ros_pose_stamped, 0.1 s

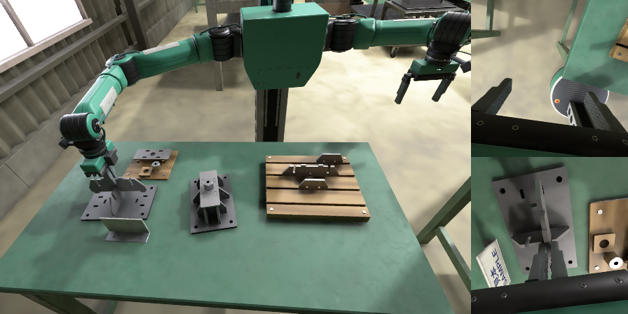R 601 -614 919, -1 -1 -100, -100 5 1, 6. L 449 385 1049, -1 0 -100, 0 -100 0, 110. Base. Camera 1129 -200 1476, -73 -2 -68, 3 100 -6
right_pose: {position: {x: 0.6012, y: -0.6141, z: 0.9195}, orientation: {x: 0.689, y: -0.725, z: 0.002, w: 0.006}}
right_gripper: {position: 0.0059}
left_pose: {position: {x: 0.4493, y: 0.3846, z: 1.0491}, orientation: {x: 1.000, y: 0.000, z: -0.003, w: 0.002}}
left_gripper: {position: 0.1100}
base: {forward: 0.0000, left: 0.0000, turn_left: 0.000}

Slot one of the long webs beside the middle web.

right_pose: {position: {x: 0.6008, y: -0.6147, z: 0.9104}, orientation: {x: 0.689, y: -0.725, z: 0.001, w: 0.006}}
right_gripper: {position: 0.0000}
left_pose: {position: {x: 0.4497, y: 0.3844, z: 1.0491}, orientation: {x: 1.000, y: 0.000, z: -0.003, w: 0.001}}
